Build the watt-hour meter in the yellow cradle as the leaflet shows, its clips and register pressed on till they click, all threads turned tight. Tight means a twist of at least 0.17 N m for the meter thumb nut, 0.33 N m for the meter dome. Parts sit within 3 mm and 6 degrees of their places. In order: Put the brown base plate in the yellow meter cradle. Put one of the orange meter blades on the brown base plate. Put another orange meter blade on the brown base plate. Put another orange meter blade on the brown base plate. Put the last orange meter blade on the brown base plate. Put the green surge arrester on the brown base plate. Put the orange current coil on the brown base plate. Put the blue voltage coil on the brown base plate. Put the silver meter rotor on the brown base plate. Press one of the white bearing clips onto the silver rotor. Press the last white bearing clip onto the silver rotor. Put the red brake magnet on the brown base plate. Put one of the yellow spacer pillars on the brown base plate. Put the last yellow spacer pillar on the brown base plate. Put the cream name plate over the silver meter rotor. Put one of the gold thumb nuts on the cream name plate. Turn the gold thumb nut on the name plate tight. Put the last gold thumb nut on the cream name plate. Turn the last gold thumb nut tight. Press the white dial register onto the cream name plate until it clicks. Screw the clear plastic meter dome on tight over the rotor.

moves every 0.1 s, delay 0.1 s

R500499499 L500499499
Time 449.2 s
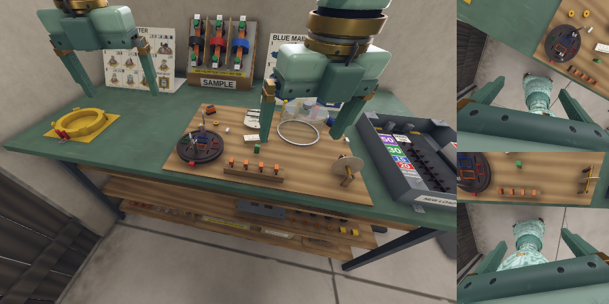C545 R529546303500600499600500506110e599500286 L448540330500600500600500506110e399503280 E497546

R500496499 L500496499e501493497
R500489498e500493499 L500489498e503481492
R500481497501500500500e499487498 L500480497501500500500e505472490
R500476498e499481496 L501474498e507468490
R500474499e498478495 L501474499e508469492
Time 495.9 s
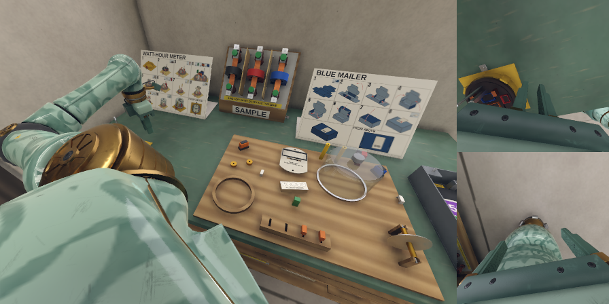C544 R554734188499600500485500401110e562610168 L427599381498600501564502423020e400558316 E558544

L563501482499531499500e510498518
L562501480499532499500e513498521
L560502478499532499500e516499523
L559502476500531499500e518496525
L559501473500532499500e522493528
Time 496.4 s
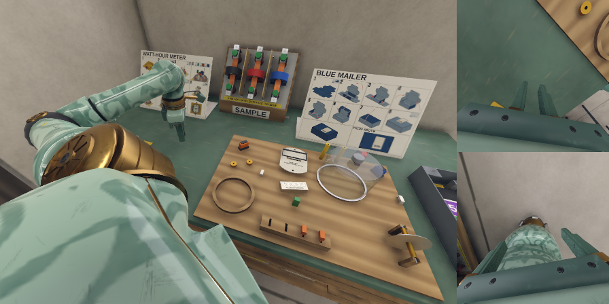C544 R554734188499600500485500401110e562610168 L460600371498600500510500400023e406557326 E558544

L558501471499532499500e525488530
L556501468499532499500e530482532
L554501466499532499503
L554501464499532499500
L552502462500532499500
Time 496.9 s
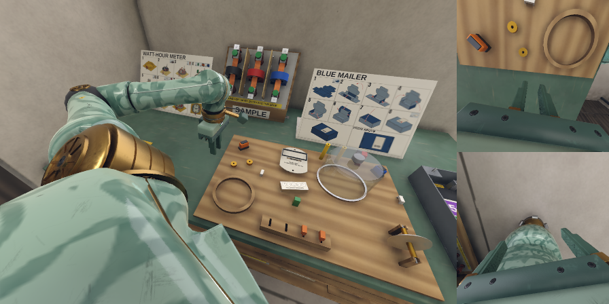C544 R554734188499600500485500401110e562610168 L492601354498600500451499413025e421548343 E558544

L551502459500532499500
L549501458499531499500
L547501456499531499500
L546501454499531499500
L544501453499530499500
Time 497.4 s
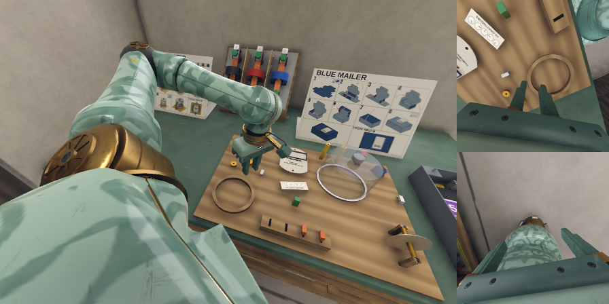C544 R554734188499600500485500401110e562610168 L519602332498600500410498455026e454531357 E558544

L542501451499530498500
L540501450499530498500
L538502450499529499500
L534505454499525499500
L527507463499520499500
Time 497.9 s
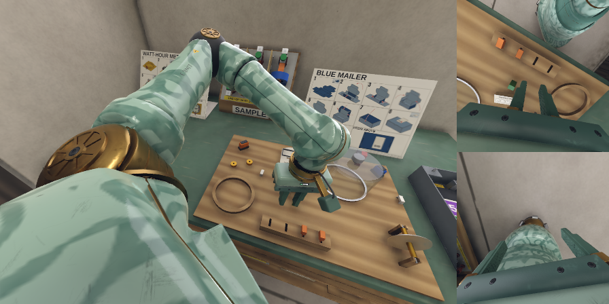C544 R554734188499600500485500401110e562610168 L541603305498600500401498511026e493526353 E558544

L516508476499513499500
L508507488499507499500
L503504496
hold
hold
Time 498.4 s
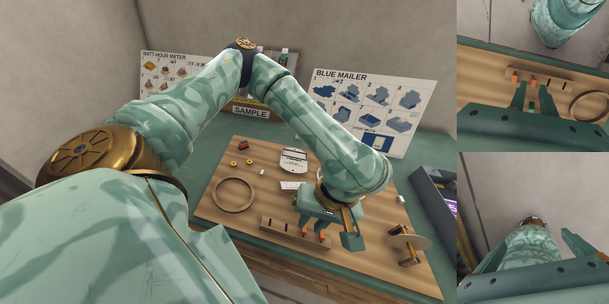C544 R554734188499600500485500401110e562610168 L549607294499600499405499532026e506529347 E558544

hold
hold
L500503500
L500507500
L500511500500500499500
L500514499
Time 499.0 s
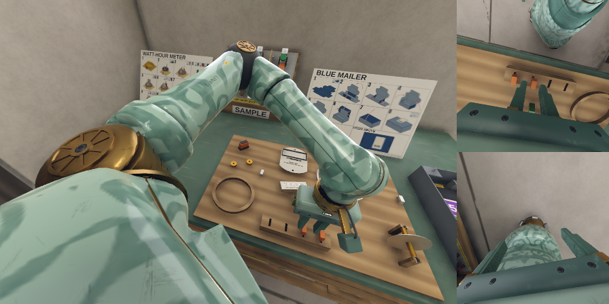C544 R554734188499600500485500401110e562610168 L549609294499600499405499532026e506530347 E558544

L500513499
L500509500
hold
hold
hold
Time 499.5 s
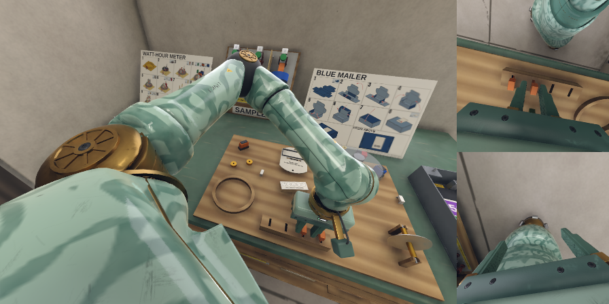C544 R554734188499600500485500401110e562610168 L549614294500600499405500532026e507534347 E558544

L500500499500500500474
hold
L500499500
hold
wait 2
L500495500
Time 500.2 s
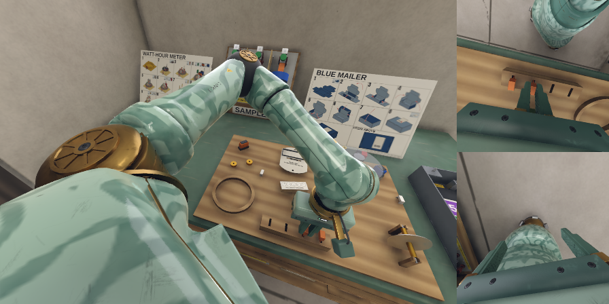C544 R554734188499600500485500401110e562610168 L549614294500600499405500532011e507534347 E558544

L500489500
L499480500
L497474501500499500500
L492472510500495500500
L486474521500490501500
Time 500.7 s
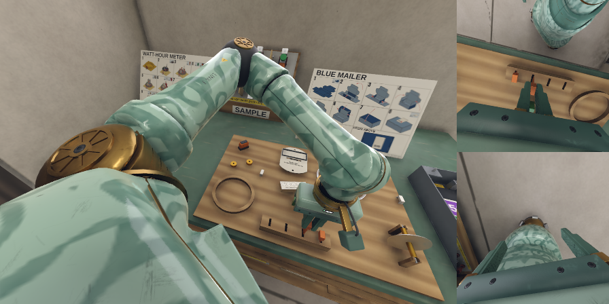C544 R553734188499600500485500401110e562610168 L548605294500600499405500530011e505529348 E558544

L476480535500483501500
L468486545500478500500
L462491550501475500500
L459494551501474501500
L457496549500473501500
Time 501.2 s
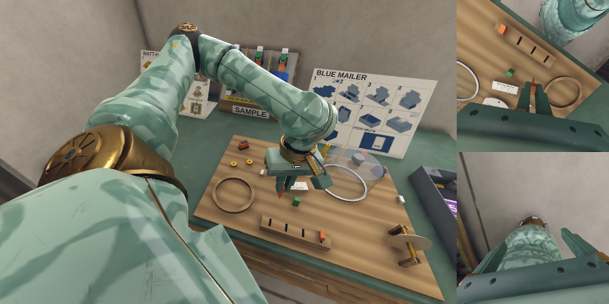C544 R554734188499600500485500401110e562610168 L533596317501600499400501493011e478524356 E558544

L456497547500472501500
L454497547501472501500
L452497545501472502500
L449498543501471502500
L448498541501471501500
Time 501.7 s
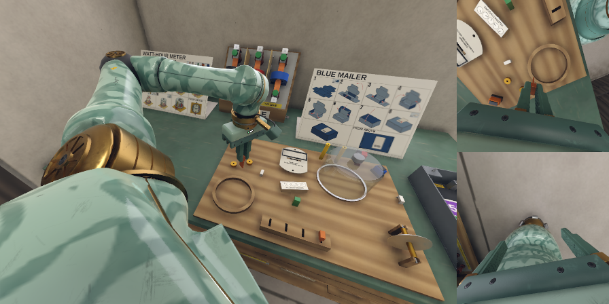C544 R554734188499600500485500401110e562610168 L508594342501600499418500443011e439536353 E558544

L446497538501470501500e453534469
L445497536500470501500e463530469
L444497533500470501500e468522469
L442497531501470502500e472515470
L440497528501470502500e476511471
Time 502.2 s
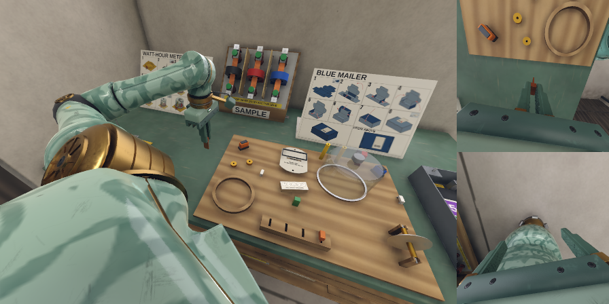C544 R554734188499600500485500401110e562610168 L478592362501600499461500408011e414553336 E558544

L438497526500470501500e479508472
L436497523500470501500e481504473
L436497520500470501500
L436496517500470501500
L435496514501470501500
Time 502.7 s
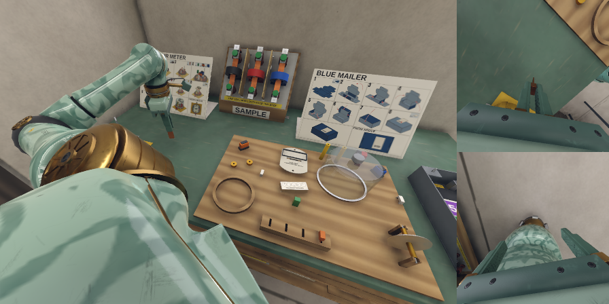C544 R554734188499600500485500401110e562610168 L444591375501600499517499401011e403557321 E558544

L434496511501471501500
L434496508500472501500
L434497506500472501500e493496487
L433497504500472502500e496498491
L433496501500472502500e497497494
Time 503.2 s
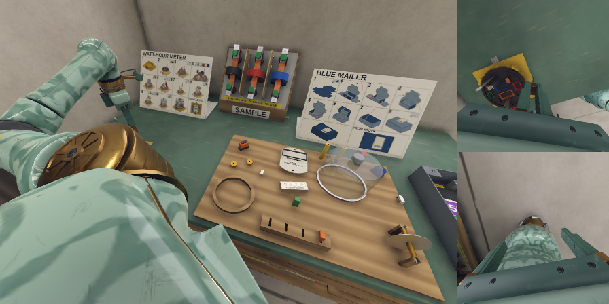C544 R554734188499600500485500401110e562610168 L409589380501600500565499424011e397554311 E558544

L435498498500473501500e498497497
L439504497501475501500e500501500
L444511496501478501500e503507504
L458523496500484501500
L474532497500490502500
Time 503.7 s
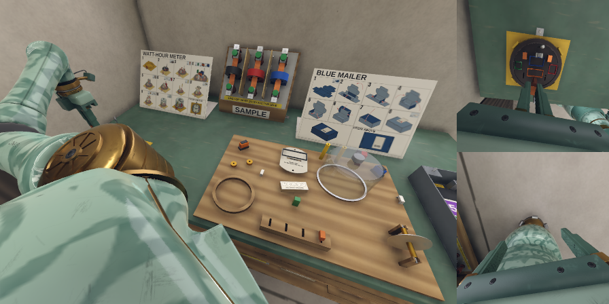C544 R554734188499600500485500401110e563610168 L376592378502600501592499461011e397554311 E558544

L486527499500494502500
L494517500
L498507500
hold
hold
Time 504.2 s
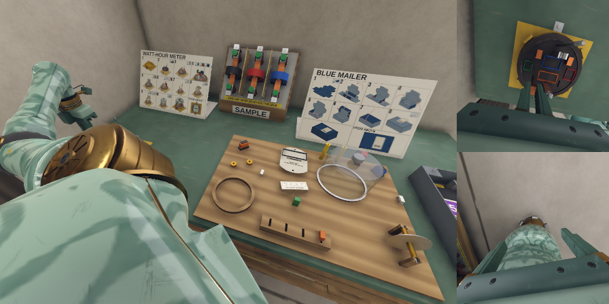C544 R554734188499600500485500401110e563610168 L371602378500600501595500468011e398560312 E558544

hold
L500500500
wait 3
L500501500
L501504500499499501500
L501504500
L500503500
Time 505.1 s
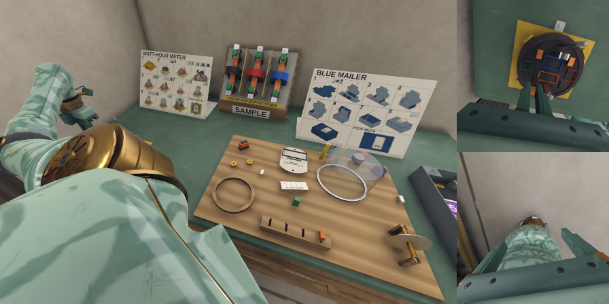C544 R554734188499600500485500401110e563610168 L371604378499600500595501469011e399561312 E558544

L500504500
L500506500
L500505500
L500503500
hold
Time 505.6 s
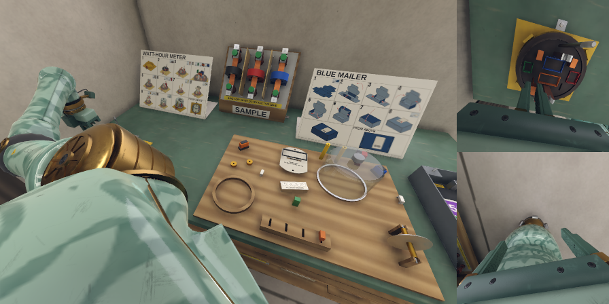C544 R554734188499600500485500401110e563610168 L371606378499600500595501469011e399562312 E558544

hold
hold
L500504500
L500509500
L500513499
L500514500
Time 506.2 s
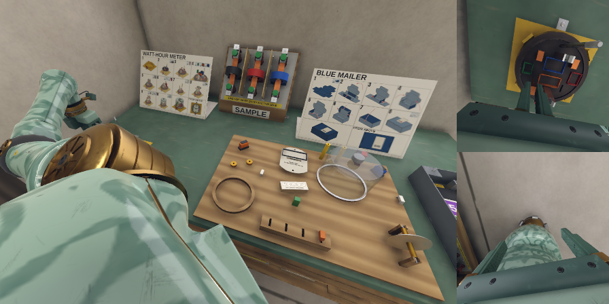C544 R554734188499600500485500401110e563610168 L371609378499600500595501469011e399563312 E558544

L500511500
L500506500
hold
hold
hold
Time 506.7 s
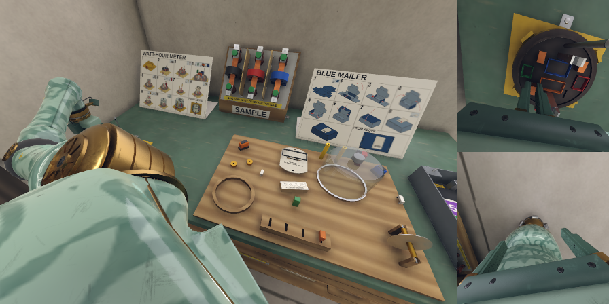C544 R554734188499600500485500401110e563610168 L371614378499600500595501469011e400565312 E558544

L500500500500500500510
L500500500500500500509
hold
hold
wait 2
L500493499e500500500
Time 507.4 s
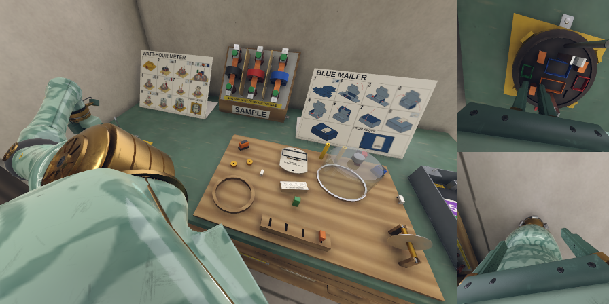C544 R554734188499600500485500401110e563610168 L371614378499600500595501469020e400565312 E558544

L500485499e499497500
L502476500500501500500
L506469500500502500500
L518472501500507500500
L533481501500513500500
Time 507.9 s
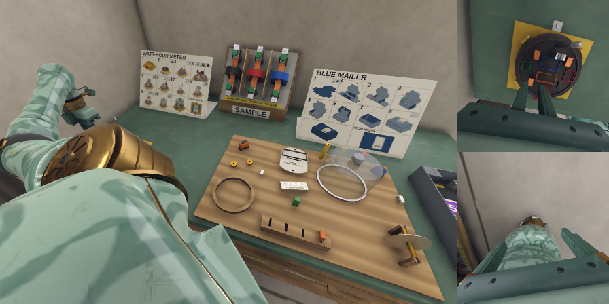C544 R554734188499600500485500401110e562610168 L373602378499600500594501466020e399561312 E558544

L548491500500519500500e497503492
L559497499499523499500e499505493
L563501498499525499500e500504497
L564502497499526499500e501502501
L564502494499526499500e502501504
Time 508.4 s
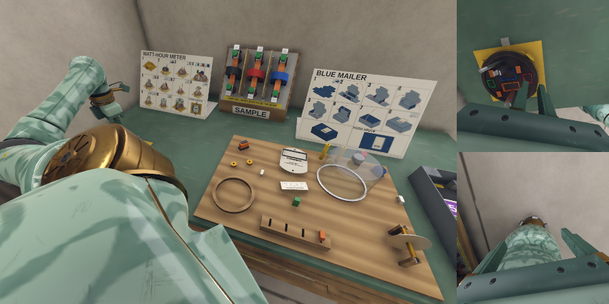C544 R554734188499600500485500401110e562610168 L403599378498600500573501432020e397562308 E558544

L564501492499526499503e503501507
L564501491500527499500e505501511
L564502489500527499500e507500515
L563502487499527499500e509499519
L563502485499528499500e511499522
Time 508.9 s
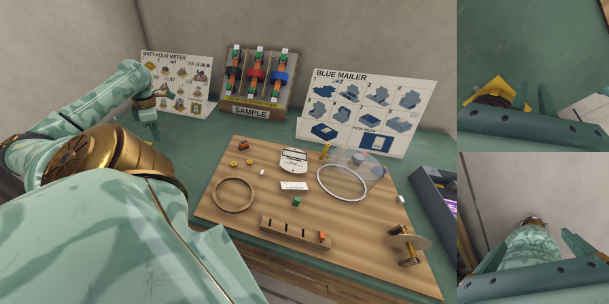C544 R554734188499600500485500401110e562610168 L437600373498600500531501405023e399562313 E558544

L563501482499528499500e512497524
L562501480499528499500e515496527
L560501478499528498500e519495529
L560501476499528498500e523492532
L559501474500528499500e527487535
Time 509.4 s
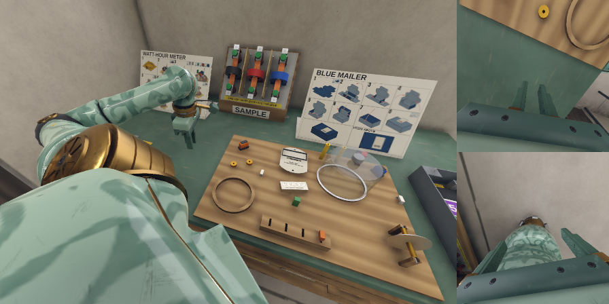C544 R554734188499600500485500401110e562610168 L467601363499600500484499401023e407559327 E558544

L557501472500527499503e532477537
L557500470500528499500e537463539
L556501468500528499500e546459538
L554501465499528499500
L554501463499528499500
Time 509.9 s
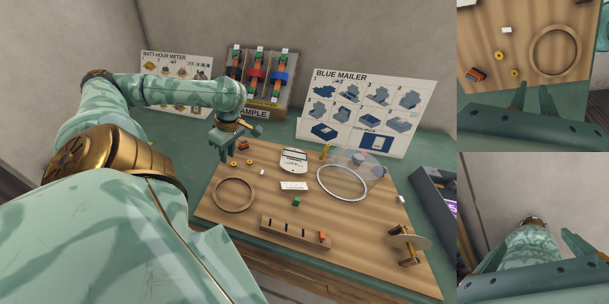C544 R554734188499600500485500401110e562610168 L501602346498600500432499427026e427544348 E558544

L553501461499527498500
L551501460499527498500
L549501459499527499500
L549501457499527499500
L548501455499526498500
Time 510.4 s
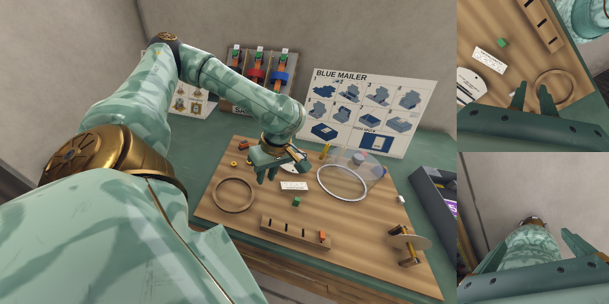C544 R554734188499600500485500401110e562610168 L529603324498600500405498470026e465528358 E558544

L546500454499526498500
L544500453500526498500
L542501452500525498500
L537504457499522499500
L529507465499518499500
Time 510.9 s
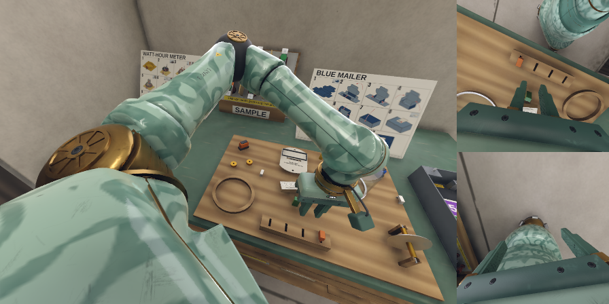C544 R553734189499600500485500401110e562610168 L552604298499600500402499517026e502526349 E558544

L518508477499512499500
L509507490500505499500
L504504497500502498500
hold
hold
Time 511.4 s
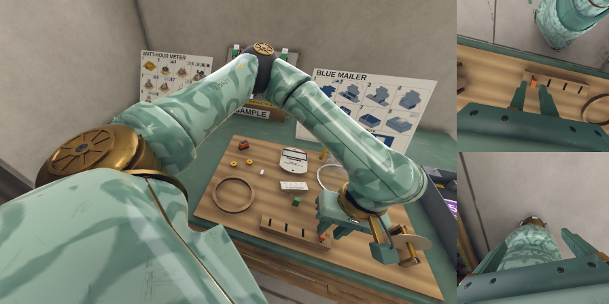C544 R554734188499600500485500401110e562610168 L559607290500600500405500532026e514530342 E558544

hold
hold
L500503500
L500507500
L500511500
L500513500
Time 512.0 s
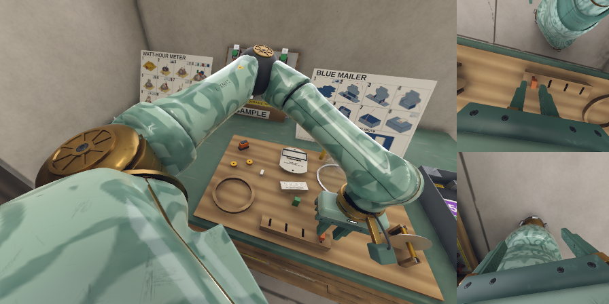C544 R554734188499600500485500401110e562610168 L559609290500600499405500532026e514531342 E558544

L500512499
L500508499
L500503500
L500501500
hold
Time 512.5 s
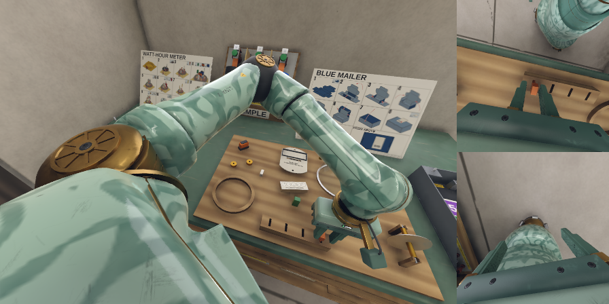C544 R554734188499600500485500401110e562610168 L559614290500600499405500532026e515535342 E558544

L500499500500500500474
hold
hold
hold
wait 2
L499495499
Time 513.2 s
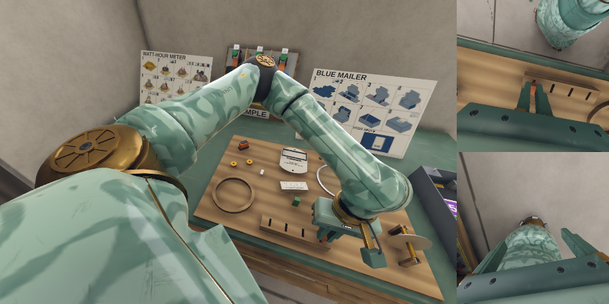C544 R554734188499600500485500401110e562610168 L560614290500600499405500532011e515535342 E558544

L499489499
L500481500
L499474502500499500500
L492472509500495500500
L484474519500490500500e476478512
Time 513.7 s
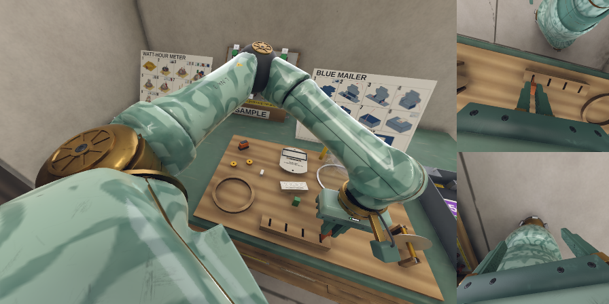C544 R554734188499600500485500401110e562610168 L559605291500600499405500530011e514530343 E558544

L474480532500483500500e462482519
L466486542500477501500e450488523
L460492546500474501500e443494521
L457496547500472501500
L455499546500472501500
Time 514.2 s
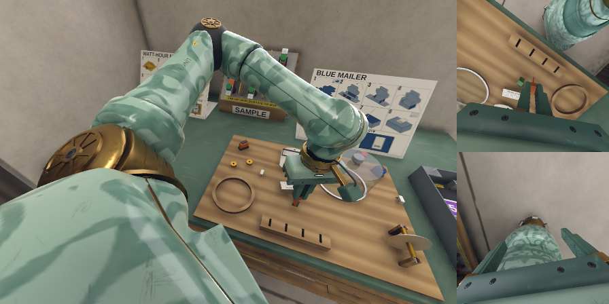C544 R554734188499600500485500401110e562610168 L542597311501600499400501492011e490522353 E558544

L454500545500471501500
L452500543500470501500
L450500541500470502500
L449501539501471502500
L447501538501470501500
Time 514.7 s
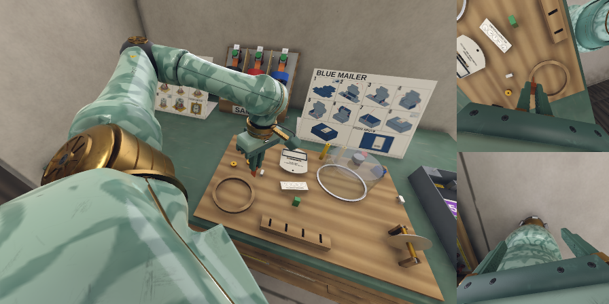C544 R554734188499600500485500401110e562610168 L516596335501600499420500440011e451530356 E558544

L446500536501469501500
L444500534500469502500
L443501532500470502500
L441501530501469501500
L440501527501469501500
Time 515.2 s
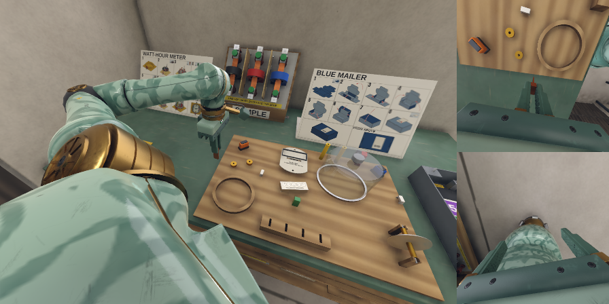C544 R554734188499600500485500401110e562610168 L487596354501600499466499406011e418550341 E558544

L439500524500469502500e470514463
L438500523500469502500e474510464
L437500520500469502500e478506466
L437500517500470501500e482505468
L436500515501470501500e485504470
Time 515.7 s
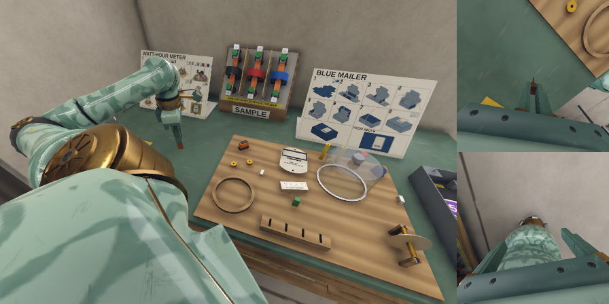C544 R554734188499600500485500401110e562610168 L453596366501600499523499403011e402557320 E558544

L435500513500470502500e487501473
L435500510500470501500e490500477
L434500508500471501500e492500480
L434501505500471502500e494500483
L435502503500471502500e495499486
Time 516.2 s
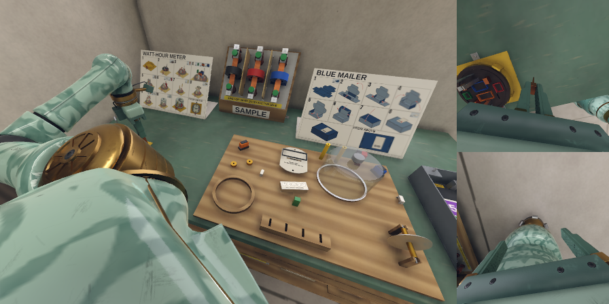C544 R554734188499600500485500401110e562610168 L418596372501600499571499430011e396559306 E558544

L436504502501473501500e497501490
L444508501501477501500e500507493
L457512499500482501500e502509498
L473512499500488501500
L487509500
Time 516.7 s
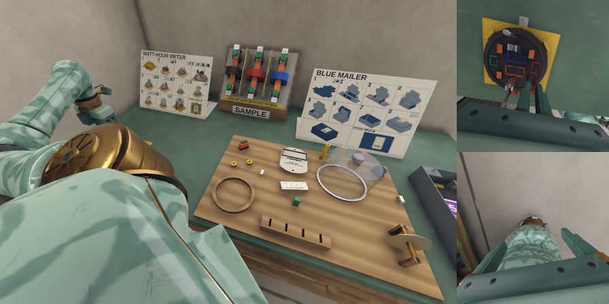C544 R554734188499600500485500401110e563610168 L390601372501600500594499466011e395561302 E558544

L495505500500498501500
L499501499500499501500
hold
hold
hold
hold
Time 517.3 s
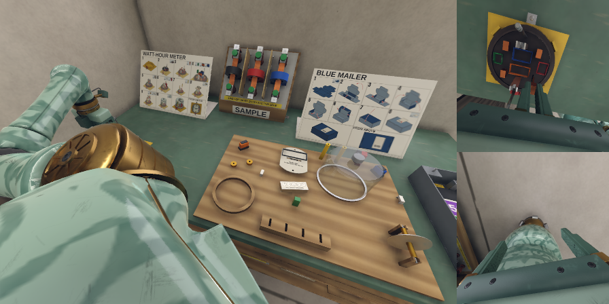C544 R554734188499600500485500401110e563610168 L388603372499600500595501469011e395562302 E558544

hold
L500501500
L500503500
L500506500
L500508500
L500506500500500501500
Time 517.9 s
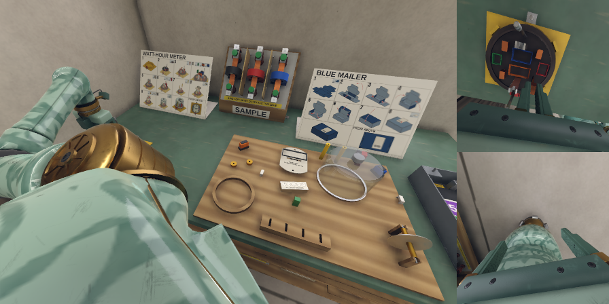C544 R554734188499600500485500401110e562610168 L388605372499600500595501468011e396563302 E558544

L499503500
L500501500
hold
hold
L500504499
L500509500
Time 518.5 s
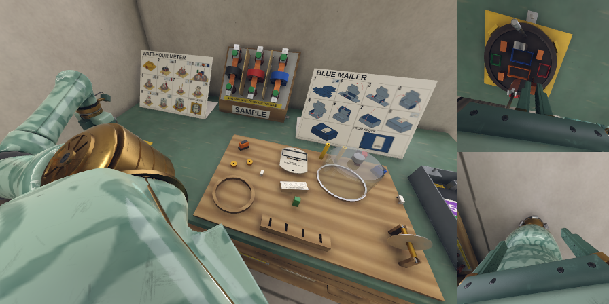C544 R554734188499600500485500401110e562610168 L388606372498600500595502469011e396565302 E558544

L500513500e504510500
L500514500e505512500
L500511500e504510500
L500506500
L500502500
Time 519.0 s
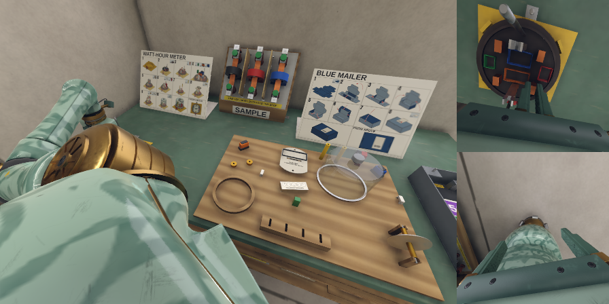C544 R554734188499600500485500401110e562610168 L388613372498600500595502468011e398569302 E558544

hold
hold
L500500500500500500510
L500500500500500500509
hold
hold
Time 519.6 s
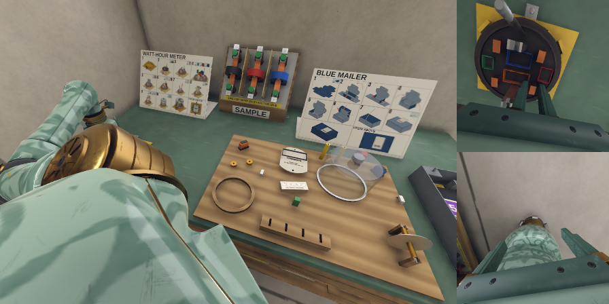C544 R554734188499600500485500401110e563610168 L388613372498600500595502468020e398570302 E558544

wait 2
L500493499
L500485499
L502475499
L506469500e493479502
L519473499e494482499
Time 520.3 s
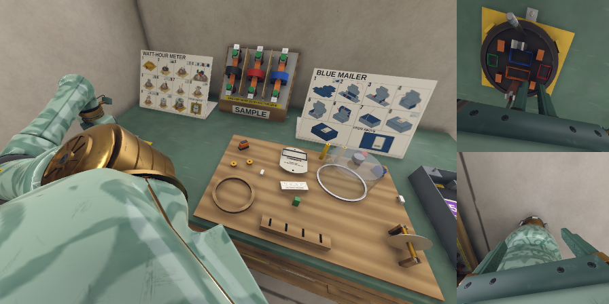C544 R554734188499600500485500401110e563610168 L388609372498600500595502468020e396565301 E558544

L533482498e495485498
L548492496e496488498
L558500495e498491501
L562503493e500493506
L564503491500500499503e502494511
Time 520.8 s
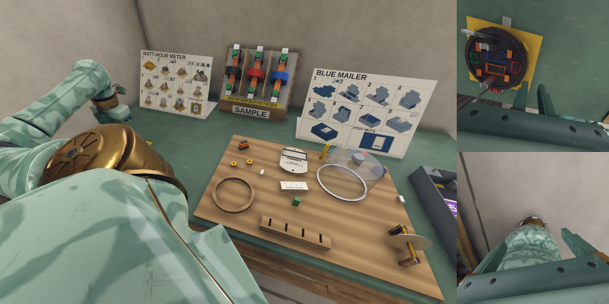C544 R554734188499600500485500401110e562610168 L409599371498600500595502468020e394557301 E558544

L564504490e504493516
L563504489499500498504e506492522
L562503488e509492526
L563503486e512492530
L562503485e516491534
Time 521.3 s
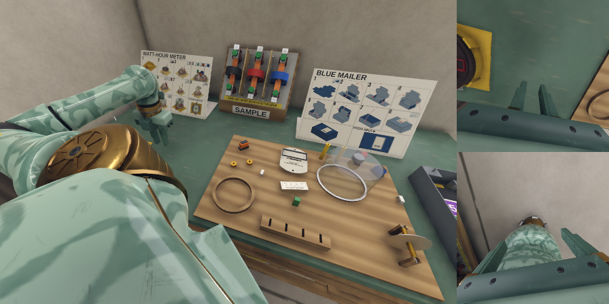C544 R554734188499600500485500401110e562610168 L443601365498600500595502469025e397553311 E558544

L562504484500500499503e521490537
L562504482e525490540
L562503480e532489543
L561503480e538488543
L561503478499501499503
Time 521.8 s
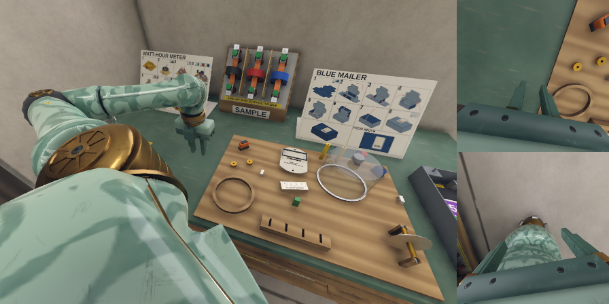C544 R554734188499600500485500401110e563610168 L477603355498600500595502469028e409547333 E558544

L560503477
L559503475500500498500
L559503474
L559502473e567485525
L558502472e570486517
